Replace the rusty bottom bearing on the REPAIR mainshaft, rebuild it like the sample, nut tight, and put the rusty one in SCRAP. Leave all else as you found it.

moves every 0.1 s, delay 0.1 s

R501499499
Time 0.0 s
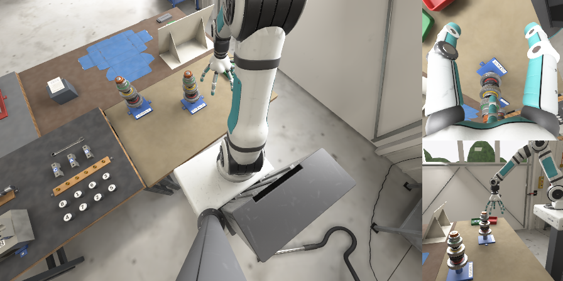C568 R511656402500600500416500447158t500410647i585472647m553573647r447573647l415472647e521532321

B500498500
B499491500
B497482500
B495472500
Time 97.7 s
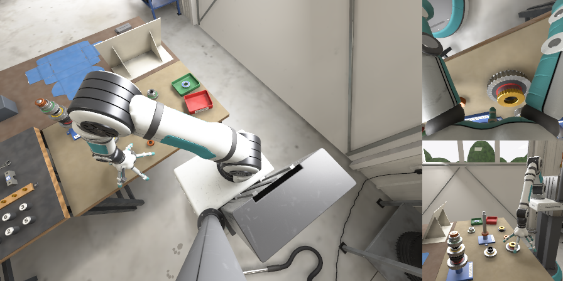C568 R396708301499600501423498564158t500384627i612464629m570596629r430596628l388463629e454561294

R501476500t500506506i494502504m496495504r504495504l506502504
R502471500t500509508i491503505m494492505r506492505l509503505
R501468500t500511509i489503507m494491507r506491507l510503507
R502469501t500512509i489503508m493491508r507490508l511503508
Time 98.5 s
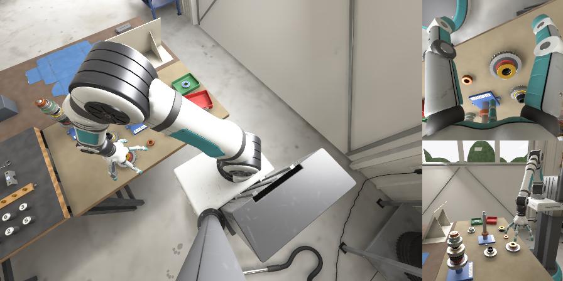C568 R396687303498600502422497563158t500403642i595469641m559581641r441581641l404469641e466548294

R510494527502498502500t500506503i488504504m493491504r507491504l511504505
R510498529502498502500t500505501i489504502m493491502r507491502l512504503
R511500529502498502500t500505500i490503500m494492501r506492501l511504501
R511500529502498503500t500505500i491503500m494492500r506492500l510503500
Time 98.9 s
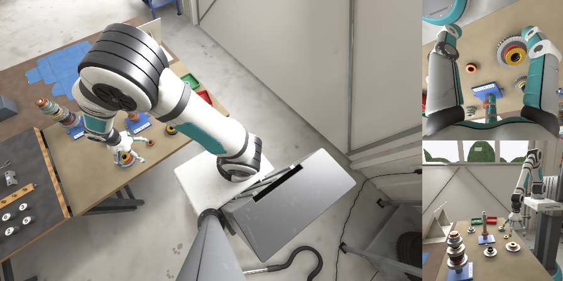C568 R400684316494600504421493560155t500413647i579474647m550569647r450568647l419473647e470545298

R511501528502498503500t500505500i491503500m494492500r506492500l509503500
R511501528503498503500t500506500i490503500m493491500r506491500l510503500
R511500529503498503500t500508500i489503500m493491500r507491500l510503500
R511500529502498502500t500509500i496501500m497496500r503496500l510503500
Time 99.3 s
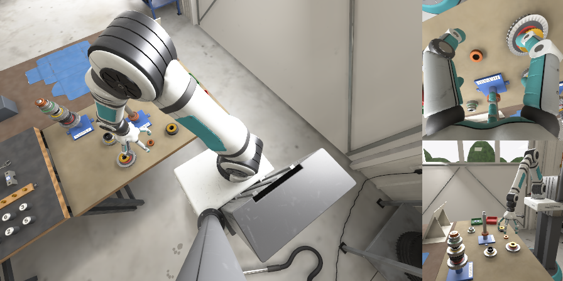C568 R404684328490599507419487557134t500420647i568478647m543559647r457559647l430477647e473544303

R511500529502498502500t500510500i496501500m497496500r503496500l504502500
R511501528502497503500t500509500i497501500m498497500r502497500l503501500
R510500528502497503500t500499500l503501500
R509500529502498503500t500504501i488504500m493490500r508490500l513504500
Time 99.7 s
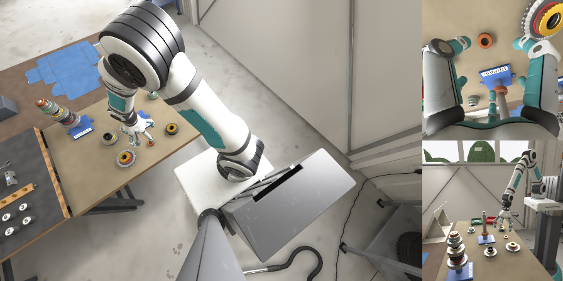C568 R408685340486599509418484554120t500430647i564479647m539554647r461554647l437479647e476544309

R506500530502499503500t500500499i499500500m500499500r500499500l501500500
R502500529502499502500t500505500i501500500r499501500
R495500527502498502500r497504500
R488500524t500503500
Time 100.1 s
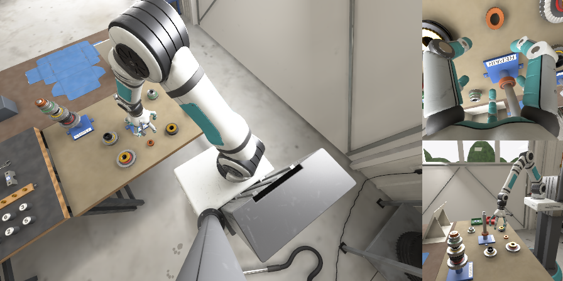C568 R410685352482598511417479552112t500432647i559481647m537550647r463550647l441481647e477545314

R486504517
R488510510
R493519505
R498526502
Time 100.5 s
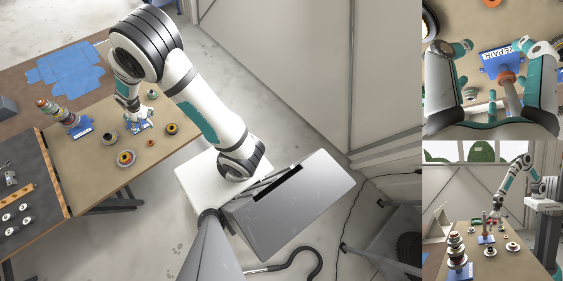C568 R404689361481598511417478551113t500435647i561480647m538552647r462552647l439480647e473549319

R500527501
R499524501
R494516503
R490508506
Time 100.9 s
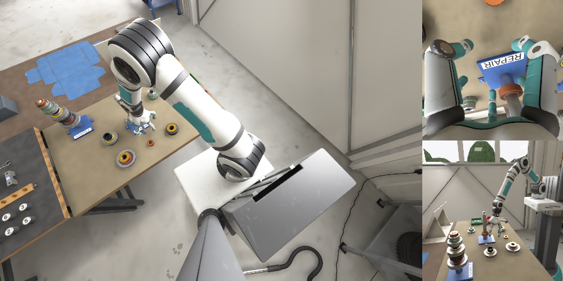C568 R402700361481598512417478551113t500435647i561480647m538552647r462552647l439480647e467556322

R490502507
R492499506
R496499503
hold
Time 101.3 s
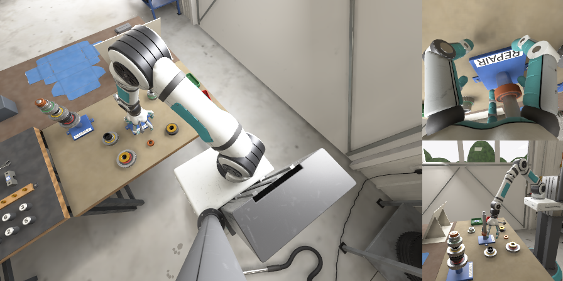C568 R398702364481598512417478551113t500435647i561480647m538552647r462552647l439480647e465560324

hold
R501498500t500502500i499500500m499499500r501499500l501501500
Rt500503500i497501500m497497500r502497500l504501500
Rt500509500i488504500m492490500r507490500l512504500
Rt500502500i498501500m499498500r501498500l502501500
Rt500501500i497501500m498497500r502497500l503501500
R501498500500500501500t500508499i489504498m493490498r507490498l511504498
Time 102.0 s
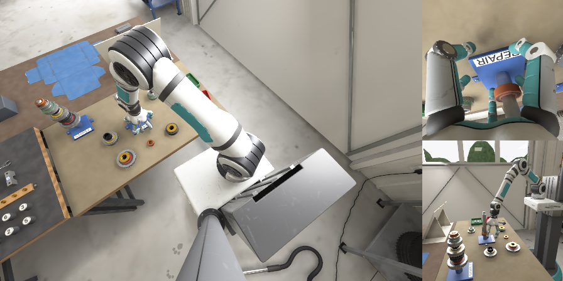C568 R398702364481597512417478551100t500441647i554482647m533546647r466546647l446482647e465561324

R501498501501500502500t500502500i499500500m499499500r501499500l501500500
R500499501t500500501l500499500
R499500501501500502500t500500501i503499501m501503501r499502501l497499501
R498499501501500502500t500504500i494502500m496496500r504496500l506502500
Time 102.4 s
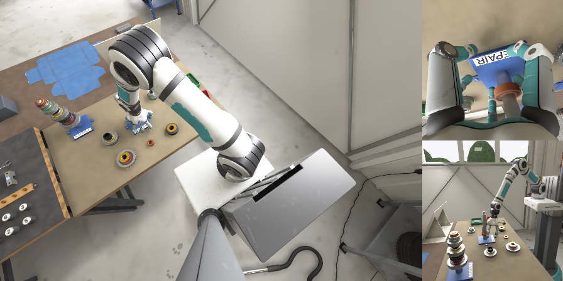C568 R398702365479597512417476550094t500444647i552483647m533543646r467544647l448483647e465560324

R499499501502500502500t500511498i485505498m491488498r510488498l515505498
R499499501502500503500t500512498i482506497m489485497r511486497l518506497
R500499501t500514497i480507495m486482495r514483495l520507495
R500499500501500502500t500508498i489504497m488487496r512488496l511504497
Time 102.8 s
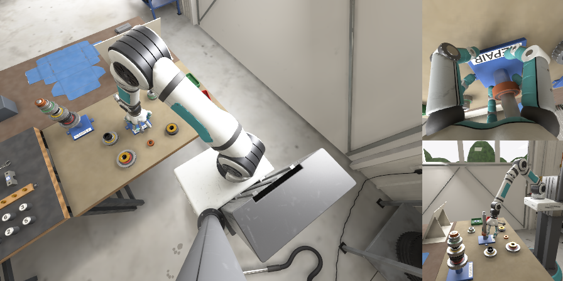C568 R396702365476596515418472550081t500452646i541486646m530538646r469538646l459486645e465561324

R500498500502500503500t500497501i509497502m498504501r501505501l491497502
R499498501502500503500t500496502i511496504m501508503r501506502l489496504
R499497501501500503500m501510503r501507502
R498498502501500503500m499508502r504505501l496499501
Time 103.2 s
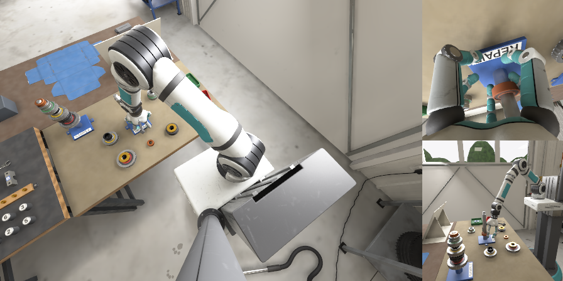C568 R396702366474595516419469549072t500457645i539487645m529531646r470534646l461487645e465561324

R498499502t500499501m497507501r505504501
R499499501501500501500t500498501m495505500r506504500
Rt500498502m493504500r507504500
Rm492503499r508504500
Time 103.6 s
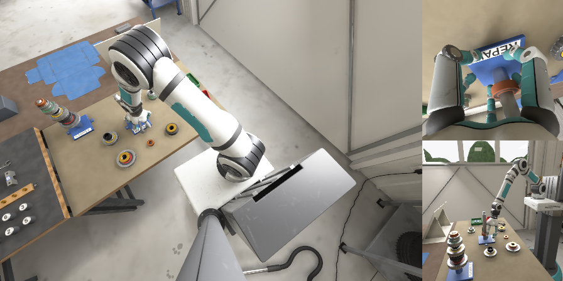C568 R395702366472595517419467549078t500456646i542486647m531538648r469536647l457486646e465560324

Rm491502499r509504500
Rt500497501r510504499
Rt500496501m490501498r511503499
Rm489500498
Rr512503499
Rt500495501m488500498r513504498
Rm487499498r514504498
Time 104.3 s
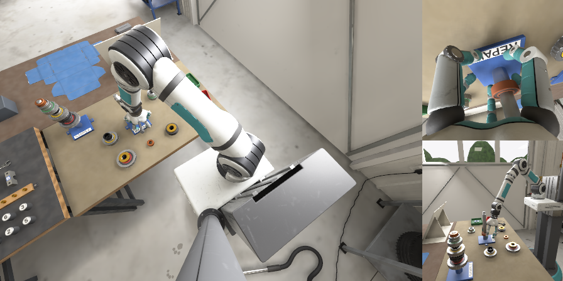C568 R395702366473595517419468549077t500457647i542486647m530539647r469536647l457486646e464560324

Rm486499498
R499499501t500495501r515504498
R499496501t500494501m485498497r516504498
R499492501m484498497r517503498
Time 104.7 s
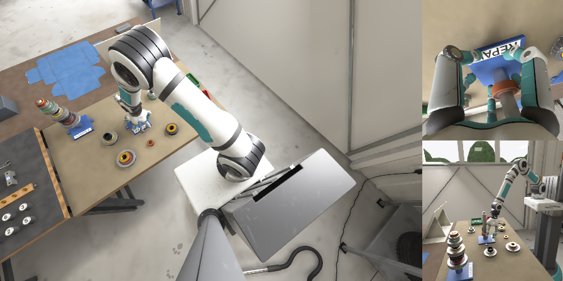C568 R395702366473595516419468550077t500456646i542486647m530538647r470536647l457486646e464561324

R500486501
R500481500m483498497r518503497
R500477501t500502500m482498497r519503497
R500475501t500504499r520502496
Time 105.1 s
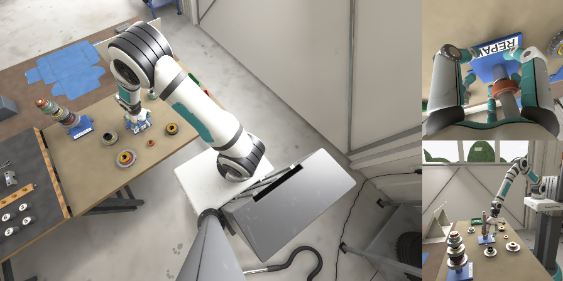C568 R396699366473595516419468549081t500451647i542486647m530537647r469537647l457486646e466558323

R500472500m481499496
R500467500r521501496
R500465500m480500496r522501496
R500465501r523500495
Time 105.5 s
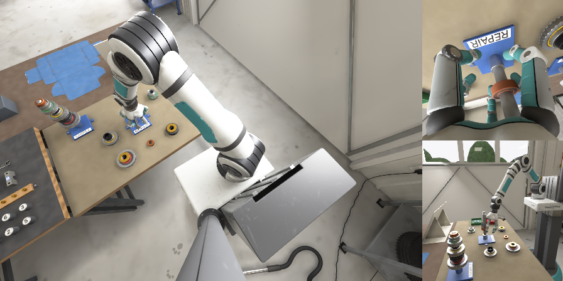C568 R395688366473595516419468549078t500455646i542486647m530535647r470538647l457486646e471553320

R500465501m479500496
R500465500m478501495r524499495
R500466500r524499495
R500469500m477501495r525499495
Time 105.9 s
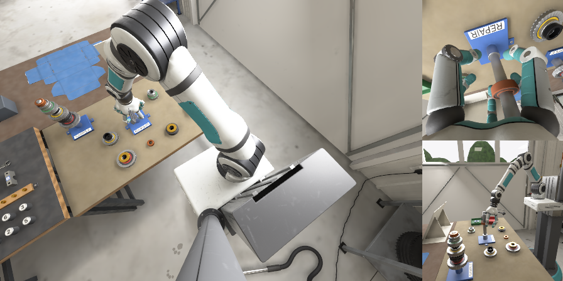C568 R395676366473595516419468549078t500455646i542486647m530536647r470538647l457486646e476547317

R501476500r526499494
R500482500m476501495r526498494
Rr527498494
Rm475501494
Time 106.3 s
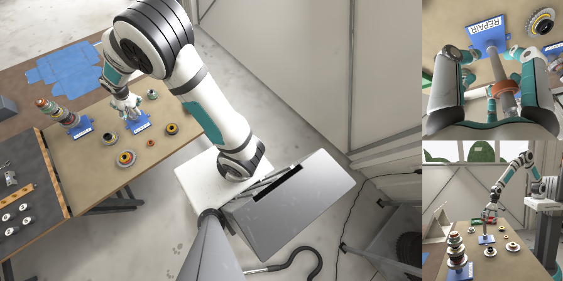C568 R395668366473595517419468549077t500455646i542486647m529536647r470538647l457486646e479543315

Rr528498493
R501495500m474502494r528497493
Rm474502494r529497493
Rm473502494r529497493
Rm472502494r530497493
Rr530497492
Rt500498500i503499500m473505494r530499493l498499500
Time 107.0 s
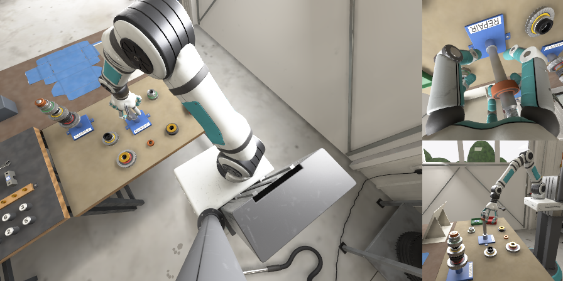C568 R395668366472595517419468549077t500455646i542486647m529536646r471537647l457486646e480543315

R501497500t500494500i506498500m475508495r528502493l494498500
R501498500t500491500i509497500m477512495r526506494l491497500
R500499500t500491500i509497500m478514495r524508494l491497500
R499499500m478514495r523509495
Rm479513496r522509495
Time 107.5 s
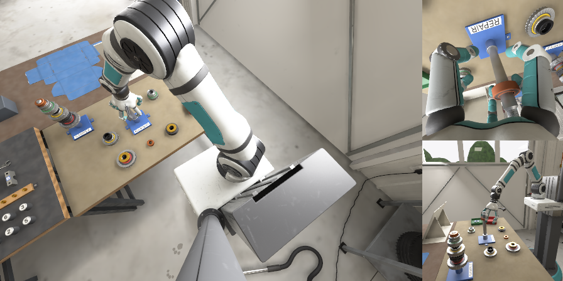C568 R395669366472594517419467549086t500447646i550484647m530541646r471540646l450484646e479543315

R498497501500500500500m480510496r522510496
R495494503498500497500m481509496r521510496
R491491506496500494500m482508497r520510497
R486488509494500491500r519511497
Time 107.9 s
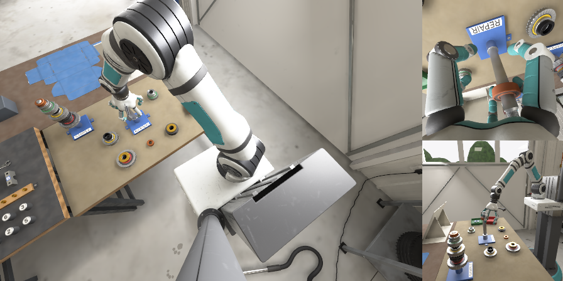C568 R395669366475595516419470550092t500444646i553483647m528547646r471541645l447483646e478544316

R486486508493499488500m485504497r517510497
R489486506492499487500m501497501r506502499
R489487507492500487500t500502500i498501500m514488503r492491503l502501500
R492488506495500491500t500505500i495502499m515484503r486485503l505502500
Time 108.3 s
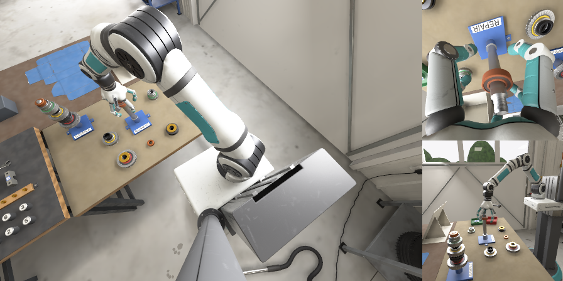C568 R389664369491599505415489552095t500444646i553483647m512555643r489553643l447483646e472551320

R497491503498500496500t500509500i492503500m511486502r487485503l508503500
R501493500499500499500t500505500i495502500m504492501r492491501l505501500
Rt500505500i496501500m500495500l505501500
Rt500501500i499500500m500499500l501500500
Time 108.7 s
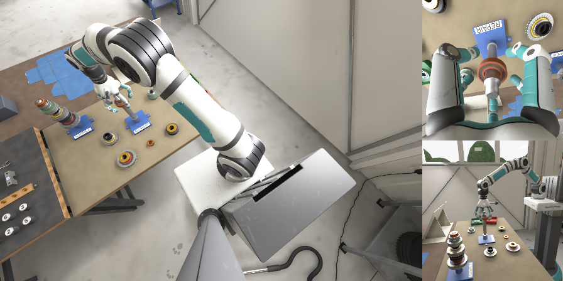C568 R387660371500600500415499552079t500451646i547485647m527539646r475538646l453485646e468556322

R501500500t500509498i487504497m493490497r507489497l513504497
Rt500501500i499500500m499499500r500499500l501501500
Rt500503500i497501500m498497500r501498500l503501500
Rt500504501i498500501m499498501r501499501l502501501
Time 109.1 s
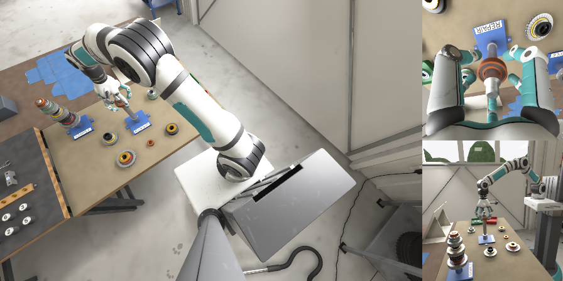C568 R387660371500600500415500552069t500456646i541487646m525534645r476533645l459486645e467557322

Rt500508501i493502501m496494501r504494501l507502501
Rt500511501i490503501m494491501r506492501l510503501
Rt500507500i490503500m497497500r502497500l510503500
Rt500505500i495502500m497496500r503496500l505502500
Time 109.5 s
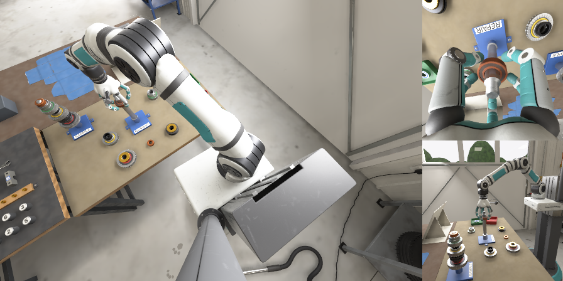C568 R387660371500600500415500552061t500461647i538487647m522531647r478530646l462488647e468557322

Rt500506497i493503497m495493497r505493497l507502497
Rt500522490i473509486m482475485r518475485l528509486
Rt500534480i457514469m473462468r527462468l544514469
Rt500539475i452516461m470458460r530458460l548516461
Rt500539474i452516460m470458459r530458459l548517460
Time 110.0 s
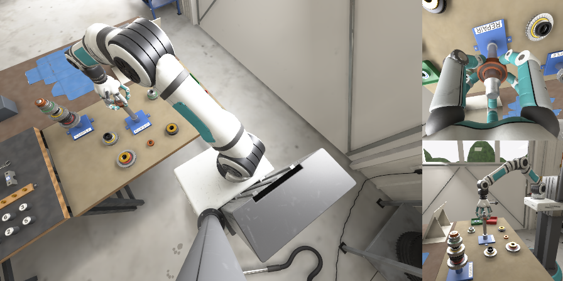C568 R387660371500600500415500552050t500467646i532489646m519527646r481527646l468489646e468557322

Ri453517461
Rt500538475
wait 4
R501496500
hold
hold
R501491500
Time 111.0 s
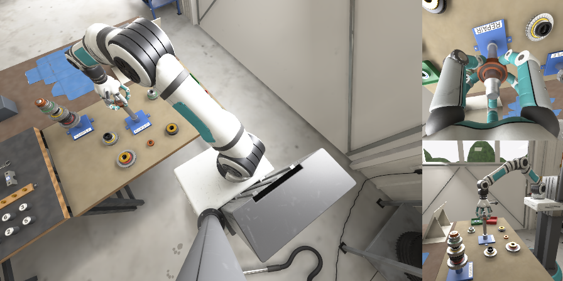C568 R387660371500600500415500552049t500468646i531489646m519526646r481527646l469489646e468557322

R501485500
R501474500
R501465500
R501458500
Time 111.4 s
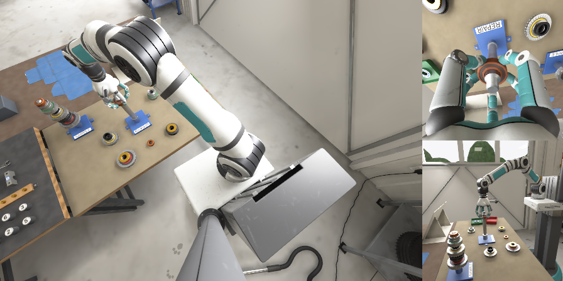C568 R387656371500600500415500552049t500468646i531489646m519526646r481527646l469489646e469555321

R502452500
R505459501
R508479502
R514492506
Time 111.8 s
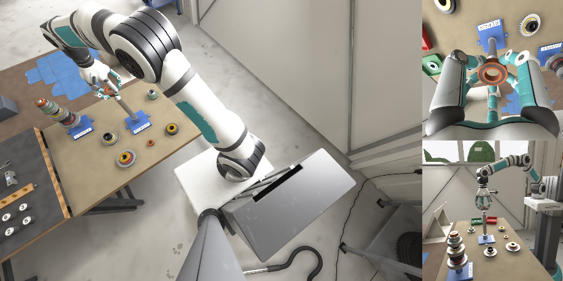C568 R387639371499600500415499552049t500468645i531489646m519527646r482527646l469490646e472550320

R523495510i453518461r528457459l547518461
R534496515
R541498519
R546500522
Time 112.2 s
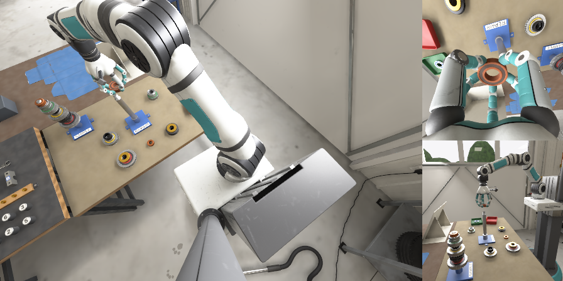C568 R396636376499600500415499552049t500468645i531490646m519527646r481527646l469490646e478546320

R548503523500500499500
R547509522
R544516520
R538523517
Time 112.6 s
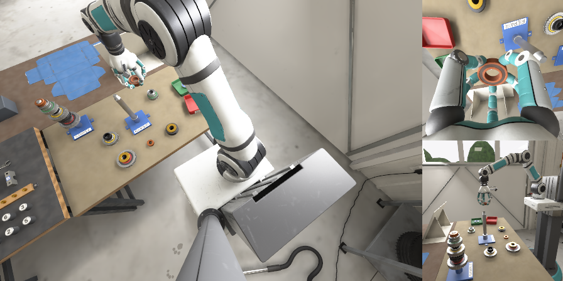C568 R416639385500600500415500552049t500468645i531490646m519527646r481527646l469490646e487541321

R532530514
R524540511
R517546508
R510549504
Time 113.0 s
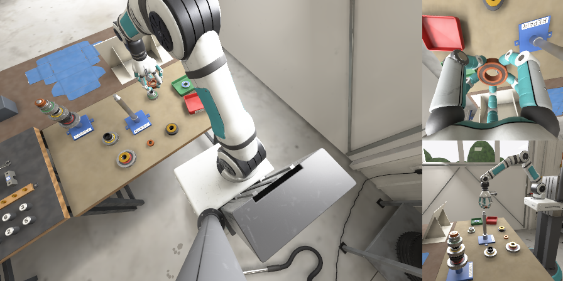C568 R429653392500600500415500552049t500468645i531490646m519527646r481527646l469490646e490542325

R505551501
R502552499
R501551499
R501550500t500537476m472457458l547519460
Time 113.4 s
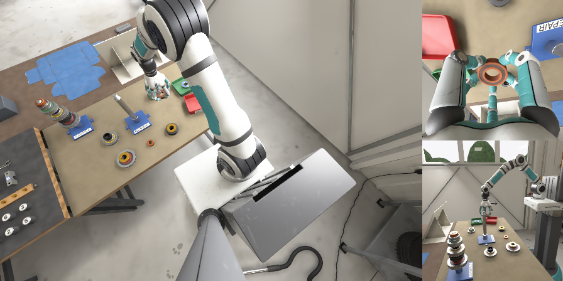C568 R432676393500600500415500552049t500468645i531490646m519527646r481527646l469490646e485550333

R502549500
R502542500
R501534499
R501524499
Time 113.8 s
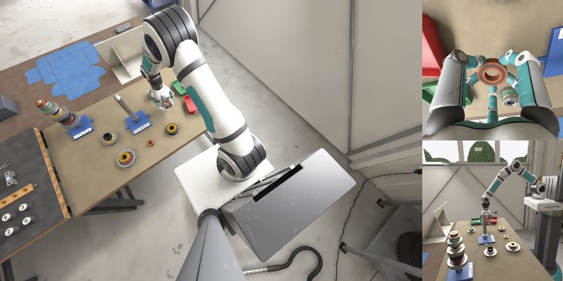C568 R432697393500600500415501552049t500468645i531490646m519527646r481527646l469490646e478561340

R501516499
R501510500
R501508500t500529484i462515474m476464472r524464472l539515473
R501504500t500511496i485506494m491486494r509486494l515506494
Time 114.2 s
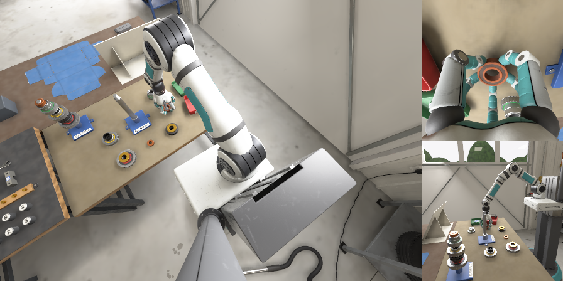C568 R432706393500600500415500552049t500468645i531490646m519527646r481527646l469490646e476566343

Rt500499500i500500501m500500501r500500501l500500501
hold
Ri500500499m500500499r500500499l500500499
Rt500500499i500500499l500500499
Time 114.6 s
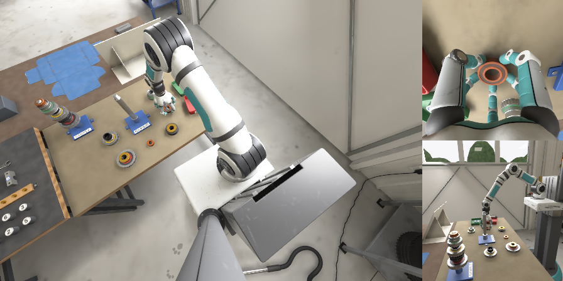C568 R432707393500600500415500552054t500466646i533489647m520529647r480529647l467489647e475567343

Rt500498500i502500499m501501499r499501499l498500499
Rt500493500i506498499m504505499r496505499l494498499
Rt500488500i510497499m507509499r493508499l490497499
Rt500491500i508497500m506507500r494506500l492497500
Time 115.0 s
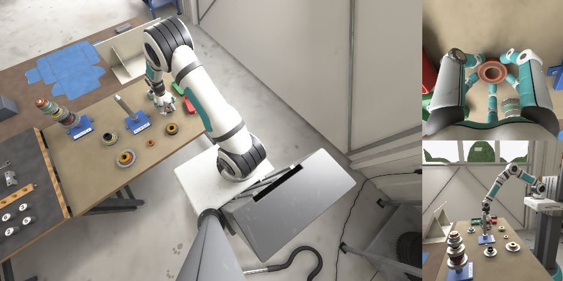C568 R432707393500600500415500552056t500465646i534489646m521530646r479530646l465489646e476567343

Rt500496501m503504501r497504501l495498501
Rr499501501
hold
Ri500500501
Rl501500500
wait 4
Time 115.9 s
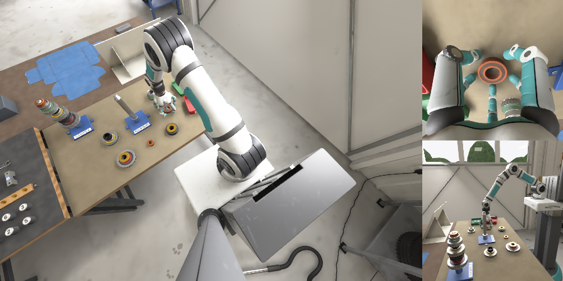C568 R432707393500600500415500552074t500456647i543486647m526537647r473537647l457486647e475567343

R501500500
hold
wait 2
R502493499
R502484499
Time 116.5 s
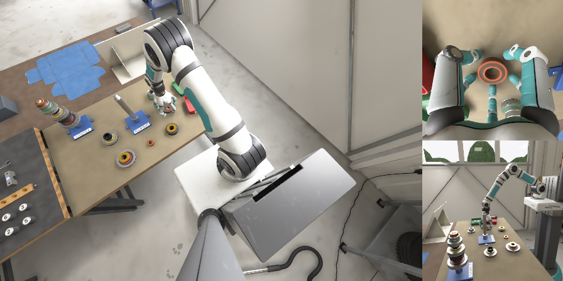C568 R432708393500600500415500552074t500456647i543486647m526537647r473537647l457486647e475567343

R501470500
R502460501t500502500i498501500m499498500r501498500l502501500
R504458505500502501500t500504499i494502499m496495499r503495499l505502499
R508464511500505500500t500515495i479507493m487482493r513482493l520507493
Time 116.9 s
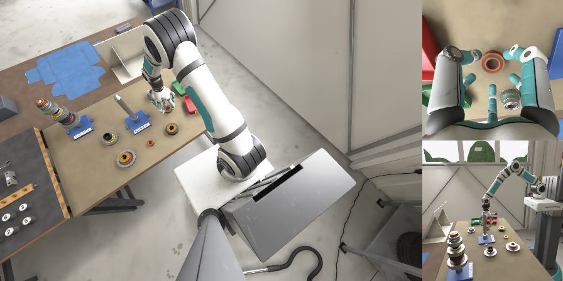C568 R432696393500600500415500552074t500456647i542486647m526536647r474536647l457486647e479560340

R513474522500508500500t500501500i498501500m499498500r501499500l502501500
R518484532499512500500i503499501m502503501l497499501
R523493541499515500500i510497503
R526498546500517500500
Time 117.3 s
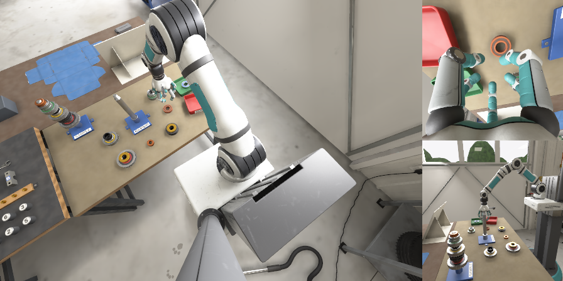C568 R437685402500600500421500562059t500461646i534489645m521530646r478530645l465489645e484556340

R527499547501517500500
R527499547500517500500
R526499547500518500500
R525500545501517500500
